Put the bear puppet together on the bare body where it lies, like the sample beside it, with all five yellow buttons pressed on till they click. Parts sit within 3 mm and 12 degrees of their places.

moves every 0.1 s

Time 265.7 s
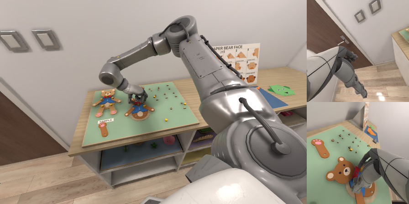C542 R480613370500600504598499518022t515523622i518576624m507548569r489545562e530525359 L354541277500600500558500418104t509510633i525388635m506387635r489387631e355546187 E465542

R502508499503501500500
R502507500
R501506500
R501504500
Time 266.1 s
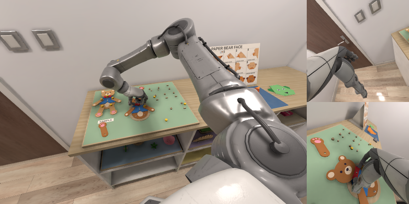C542 R480616370501600506598498518022t515523622i518576624m507548569r489545562e529527359 L354541277500600500558500418104t509510633i525388635m506387635r489387631e355545187 E465542

hold
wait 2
Rt500503500i500497499
Rt500501500i500499500
Rt500499500i500501500
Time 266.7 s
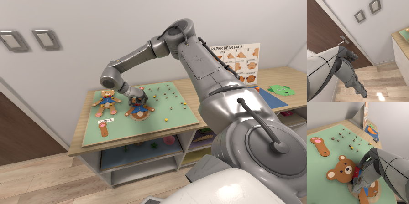C542 R480617370501600506598498518022t515523622i517576624m507548569r489545562e528527359 L354541277500600500558500418104t509510633i525388635m506387635r489387631e355545187 E465542

hold
Rt500498500i500502500
Rt499496500i499506500m500499504r500499504
Rm500500506r500499506
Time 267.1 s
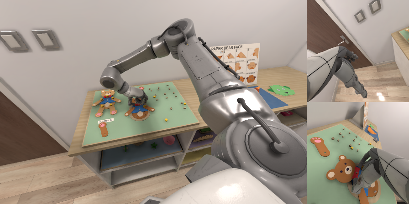C542 R480617370501600506598498518026t515521622i517579624m507548570r489545563e528527359 L354541277500600500558500418104t509510633i525388635m506387635r489387631e355545187 E465542

Rm500500507r500499506
Rm500500506r500499505
Rm500499504
Rm500499503
